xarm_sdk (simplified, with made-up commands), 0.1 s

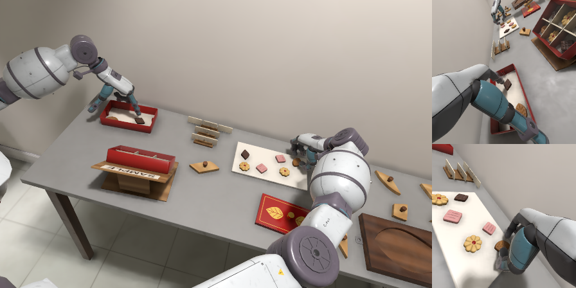R 1006 -366 31, 1 3 -100, 63 78 3, 16, tips 24 32 133, 26 83 135, 9 54 93. L 766 328 58, -4 6 -100, -58 81 7, 106, tips 69 40 133, 33 -130 154, 8 -44 91. Base. Camera 192 -356 802, 64 27 -72, 52 -84 14
right.set_servo_cartesian([1005.6, -366.5, 31.3, 178.1, -0.5, 141.0])
right.set_gripper_position(115)
right.move_thumb(24.3, 32.4, 133.2)
right.move_index(25.5, 83.4, 135.1)
right.move_middle(8.7, 54.3, 93.1)
left.set_servo_cartesian([766.4, 328.1, 58.1, 175.8, 0.2, -144.2])
left.set_gripper_position(758)
left.move_thumb(69.2, 39.5, 132.7)
left.move_index(33.3, -129.6, 153.6)
left.move_middle(7.9, -44.4, 90.5)
base.move(0.0, 0.0, 0.0)

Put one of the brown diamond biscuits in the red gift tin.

right.set_servo_cartesian([1007.6, -371.2, 32.7, 178.5, -0.1, 141.4])
right.set_gripper_position(114)
right.move_thumb(24.3, 32.2, 133.2)
right.move_index(25.0, 83.5, 135.1)
right.move_middle(8.8, 54.3, 93.2)
left.set_servo_cartesian([768.9, 323.3, 57.8, 176.2, 0.5, -144.2])
left.set_gripper_position(757)
left.move_index(33.0, -129.6, 153.6)
left.move_middle(7.9, -44.4, 90.4)
base.move(-0.1, 0.1, 0.0)
